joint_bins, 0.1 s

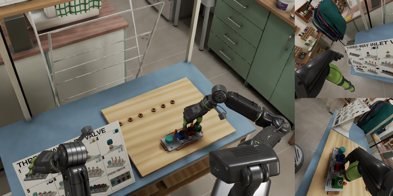R joints 123 118 -104 126 104 -77 -27, 283 -409 103, 3 1 -100, 79 61 3, 9, tips 15 30 124, 15 63 125, 7 45 62, -10 43 56, -22 42 51. L joints 117 29 -74 72 78 -97 41, 566 163 371, 0 0 -100, -100 0 0, 96, tips 15 12 123, 21 -106 124, 4 -106 125, -13 -107 122, -28 -104 102. Torso joints 390. Base. Camera 112 527 1287, 26 -63 -73, -91 -42 3

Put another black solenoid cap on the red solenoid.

128 128 128 128 128 129 127 0 129 127 129 128 129 129 128 128 128 128 128 128 128 128 128 128 128 128 128 128 128 128 255 128 128 128 128 128 128 128 128 128 128 128 128 128 128 128 128 128 128 128
